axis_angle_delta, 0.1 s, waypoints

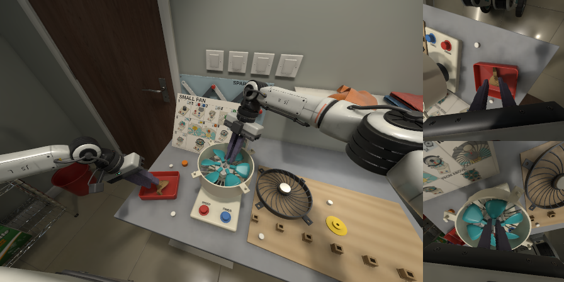R 526 8 160, -26 20 -94, -60 -80 0, 11. L 409 306 77, 23 -34 -91, -32 86 -40, 28. Base. Head 10 42. Camera 151 15 585, 73 13 -67, 18 -98 0

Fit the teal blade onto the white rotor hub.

right position: 0.0 0.0 -0.9; rotation: -0.25 -0.05 0.97 0.4; gripper: 0.0
left position: 5.5 -2.0 0.0; rotation: 0.77 0.58 0.25 4.7; gripper: 4.8
base: 0.0 0.0 0.0
head: 1.1 -0.7
